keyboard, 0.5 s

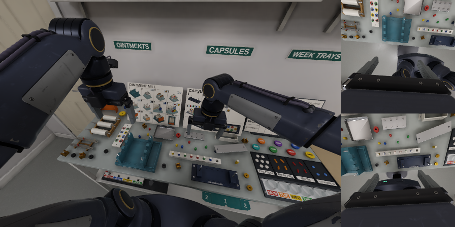R 138 405 299, 0 100 0, 98 0 -18, 110. L -182 278 273, 0 100 0, 98 0 -18, 110. Base. Camera 705, 0 69 72, 100 0 0

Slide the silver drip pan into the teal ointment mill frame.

R> s1 L> a16 f34 w33 x40
